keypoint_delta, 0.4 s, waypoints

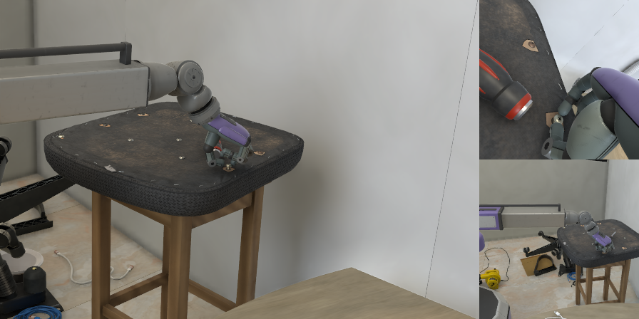R 16 581 1497, -2 100 5, 97 0 25, 0, tips 18 34 104, 19 61 104, 7 34 79, -8 30 72, -17 31 63. Camera 783, 2 35 94, 100 -7 0

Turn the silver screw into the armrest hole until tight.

R487503512545498460523498496t499498500i499502500m500502508r499502505l500501507
